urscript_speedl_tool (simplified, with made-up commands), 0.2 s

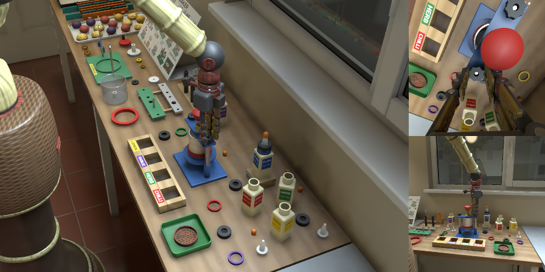R 23 966 1162, 0 100 0, 58 0 81, 30. Base. Camera 2001, 1 64 77, 100 -1 0

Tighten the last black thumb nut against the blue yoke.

speedl(in_tool([-0.003, -0.001, -0.001, 0.01, 0.00, -0.31]), a=5)
rq_move(212)
set_base([0.000, 0.000, 0.00])
